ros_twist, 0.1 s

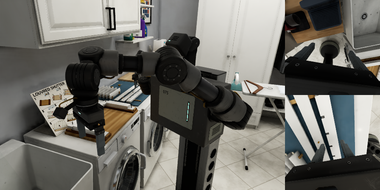R -297 -789 82, 0 0 -100, -45 89 0, 51. L 605 59 335, 0 0 -100, 0 -100 0, 110. Base. Camera 825 552 692, -61 -70 -37, -75 66 0

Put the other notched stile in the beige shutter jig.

right_twist: {linear: {x: 0.000, y: -0.001, z: -0.071}, angular: {x: 0.00, y: 0.00, z: 0.00}}
right_gripper: {position: 0.051}
left_twist: {linear: {x: 0.000, y: 0.000, z: 0.000}, angular: {x: 0.00, y: 0.00, z: 0.00}}
left_gripper: {position: 0.110}
cmd_vel: {linear: {x: 0.000, y: 0.000}, angular: {z: 0.00}}
